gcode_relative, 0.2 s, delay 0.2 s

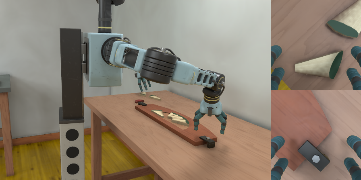R 440 -320 77, 20 26 -94, 81 -59 1, 87, tips 19 -52 131, 19 51 131, -19 52 131, -19 -51 131. L 442 539 56, 30 -18 -94, -53 -85 -1, 97, tips 19 57 131, 19 -56 131, -19 -57 131, -19 56 131. Base. Camera -138 -1192 453, 27 94 -22, 96 -27 3

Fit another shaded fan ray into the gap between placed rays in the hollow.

T1 G91 G1 X0.0 Y0.0 Z0.0 A0.0 B0.0 C0.0 S87.3
T2 G91 G1 X-0.5 Y0.2 Z-10.0 A0.0 B0.0 C0.0 S97.2
